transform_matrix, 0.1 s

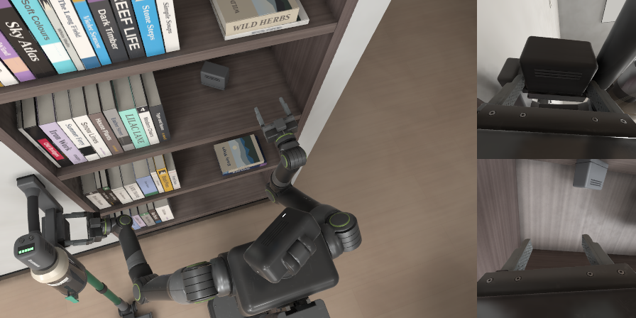R 566 -140 1271, 100 5 1, -5 98 -19, 82. L 448 675 946, 7 90 44, -98 -1 19, 104. Camera -32 215 2300, 39 -17 -91, -30 -95 5
right matrix: 0.019 -0.045 0.999 0.566 -0.194 0.980 0.048 -0.140 -0.981 -0.195 0.010 1.271; gripper: 0.082
left matrix: -0.172 -0.982 0.072 0.448 0.444 -0.013 0.896 0.675 -0.879 0.186 0.438 0.946; gripper: 0.104

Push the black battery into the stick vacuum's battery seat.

right matrix: 0.020 -0.045 0.999 0.566 -0.192 0.980 0.048 -0.141 -0.981 -0.193 0.011 1.271
left matrix: -0.166 -0.984 0.070 0.448 0.456 -0.013 0.890 0.675 -0.874 0.180 0.451 0.946; gripper: 0.092
